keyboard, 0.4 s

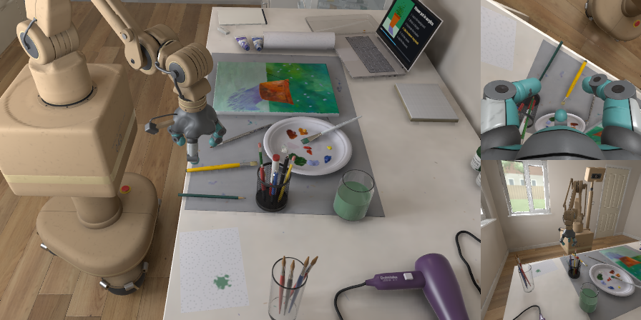R -96 636 709, 0 100 0, 2 0 100, 66, tips 0 -42 116, 38 22 117, -38 22 117. Camera 788, 1 69 72, 100 -1 0

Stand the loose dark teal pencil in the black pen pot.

> d59 f62 s16 e1 x34 thumb 0 13 -3 index -12 -7 -4 middle 12 -7 -4
